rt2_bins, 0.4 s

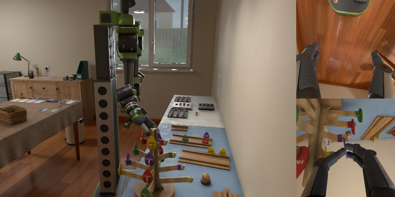R 259 -707 1011, 67 -6 -74, 10 99 1, 0, tips 0 -6 144, 12 7 146, -12 7 146. L 16 422 887, 0 0 -100, -100 0 0, 126, tips 0 75 145, 12 -74 147, -12 -74 147. Base. Camera 273 -1616 1404, -5 97 -24, 100 5 0

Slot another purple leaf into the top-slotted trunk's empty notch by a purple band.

0 128 126 121 135 126 128 254 128 128 128 128 128 128 128 128 128 128 128 128 128 128 128 0 128 128 128 128 128 128 128 128 128 128 128 128
